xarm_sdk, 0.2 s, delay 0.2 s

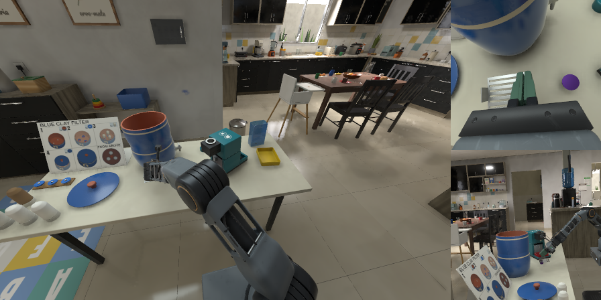R 637 351 111, 76 8 -65, 10 -99 -1, 1. Base. Camera 24 148 666, 77 -17 -62, -22 -98 0
arm.set_servo_cartesian([637.3, 350.7, 111.1, -179.4, -49.4, 5.4])
arm.set_gripper_position(9)
base.move(0.0, 0.0, 0.0)

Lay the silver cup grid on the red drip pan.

arm.set_servo_cartesian([620.3, 272.7, 121.4, -179.7, -49.1, -12.3])
arm.set_gripper_position(0)
